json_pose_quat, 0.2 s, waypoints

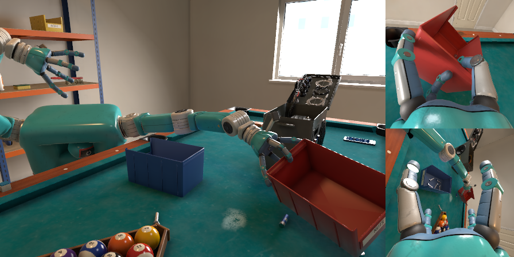R 448 116 375, -19 87 -45, 88 36 31, 126, tips 0 -73 123, 72 0 123, 0 72 123, -72 0 123. L 748 724 153, 81 47 -34, 53 -36 77, 1, tips 0 11 111, 77 0 121, 0 -4 102, -86 0 116. Camera 1338 349 433, -95 17 -27, 17 99 0
{"right": {"position": [0.448, 0.116, 0.375], "rotation": [0.344, -0.406, -0.749, -0.395], "gripper": 0.126, "thumb": [0.000, -0.073, 0.123], "index": [0.072, 0.000, 0.123], "middle": [0.000, 0.072, 0.123], "ring": [-0.072, 0.000, 0.123]}, "left": {"position": [0.748, 0.724, 0.153], "rotation": [0.121, 0.603, 0.551, 0.564], "gripper": 0.001, "thumb": [0.000, 0.011, 0.111], "index": [0.077, 0.000, 0.121], "middle": [0.000, -0.004, 0.102], "ring": [-0.086, 0.000, 0.116]}}

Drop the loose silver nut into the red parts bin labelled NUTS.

{"right": {"position": [0.447, 0.116, 0.375]}, "left": {"position": [0.748, 0.725, 0.153], "rotation": [0.123, 0.603, 0.544, 0.570], "gripper": 0.000, "thumb": [0.000, 0.005, 0.106], "index": [0.075, 0.000, 0.122], "middle": [0.000, -0.003, 0.105], "ring": [-0.079, 0.000, 0.120]}}
